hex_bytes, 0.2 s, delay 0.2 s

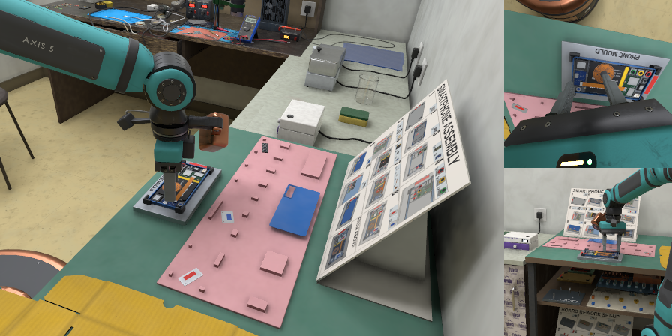R -123 475 629, -1 100 1, -8 -1 100, 53. Camera 523, 5 55 83, 100 -9 0

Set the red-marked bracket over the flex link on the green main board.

8486C47F881D811465853
